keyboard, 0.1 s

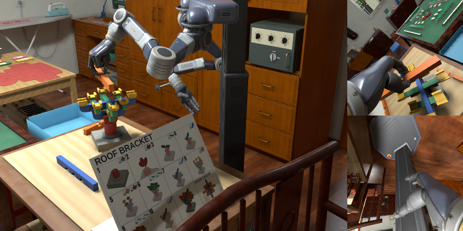R 69 774 1915, 46 13 -88, 29 91 29, 96, tips 15 -12 123, 21 106 124, 4 106 125, -13 107 122, -28 104 102. L -313 476 1563, -1 100 0, 92 1 40, 14, tips 15 -32 124, 23 -61 125, 6 -61 125, -10 -42 56, -22 -42 51. Base. Camera 1606, -1 40 92, 100 3 0

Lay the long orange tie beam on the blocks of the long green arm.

L> d3 f5 w5 x14
